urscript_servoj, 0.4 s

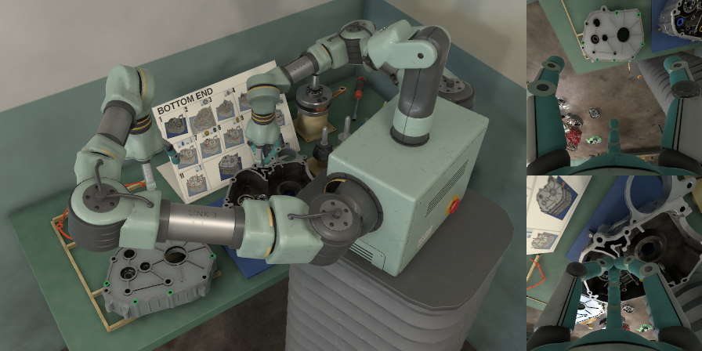R joints 82 31 -99 103 -129 94 50, 476 -131 171, 0 0 -100, -100 8 0, 2, tips 0 -10 146, 8 4 146, -8 4 146. L joints 109 50 -95 107 -115 117 -72, 465 261 402, 0 0 -100, 0 -100 0, 142, tips 0 82 147, 71 -41 147, -71 -41 147. Torso joints 466. Base. Camera -295 785 1295, 46 -54 -70, -76 -65 0
servoj([1.4227, 0.5480, -1.7330, 1.7939, -2.2483, 1.6329, 0.8700]) # right
rq_move(251) # right
set_thumb([0.000, -0.010, 0.146]) # right
set_index([0.008, 0.004, 0.146]) # right
set_middle([-0.008, 0.004, 0.146]) # right
servoj([1.9091, 0.8701, -1.6628, 1.8675, -2.0049, 2.0432, -1.2564]) # left
rq_move(0) # left
set_thumb([0.000, 0.082, 0.147]) # left
set_index([0.071, -0.041, 0.147]) # left
set_middle([-0.071, -0.041, 0.147]) # left
set_torso([0.466])
set_base([0.000, 0.000, 0.0000])

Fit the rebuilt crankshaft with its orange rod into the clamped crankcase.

servoj([1.5482, 0.7760, -1.7385, 1.7600, -2.1317, 1.6653, 0.5803]) # right
rq_move(226) # right
set_thumb([0.000, -0.017, 0.146]) # right
set_index([0.014, 0.008, 0.146]) # right
set_middle([-0.014, 0.008, 0.146]) # right
servoj([1.9085, 0.8700, -1.6630, 1.8685, -2.0053, 2.0430, -1.2555]) # left
set_base([0.000, 0.000, 0.0002])
